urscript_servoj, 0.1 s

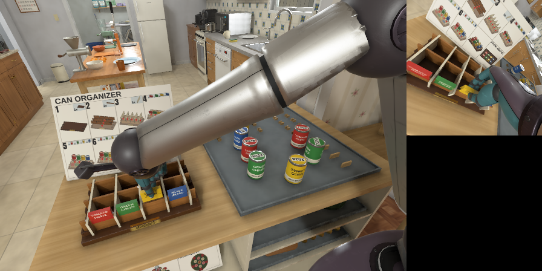R joints -50 33 12 88 -49 53 91, 425 427 110, -4 -1 -100, 100 -6 -3, 7, tips 15 35 125, 25 55 126, 7 57 126, -10 43 55, -22 42 51. Torso joints 672. Base. Camera 32 382 528, 79 -22 -57, -30 -95 -5
servoj([-0.8767, 0.5820, 0.2013, 1.5339, -0.8570, 0.9244, 1.5903])
rq_move(238)
set_thumb([0.015, 0.035, 0.125])
set_index([0.025, 0.055, 0.126])
set_middle([0.007, 0.057, 0.126])
set_ring([-0.010, 0.043, 0.055])
set_little([-0.022, 0.042, 0.051])
set_torso([0.672])
set_base([0.000, 0.000, 0.0000])

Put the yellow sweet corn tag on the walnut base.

servoj([-0.8811, 0.5887, 0.1985, 1.5357, -0.8626, 0.9150, 1.6010])
rq_move(255)
set_thumb([0.017, 0.045, 0.122])
set_index([0.023, 0.048, 0.124])
set_middle([0.006, 0.053, 0.124])
set_ring([-0.011, 0.042, 0.056])
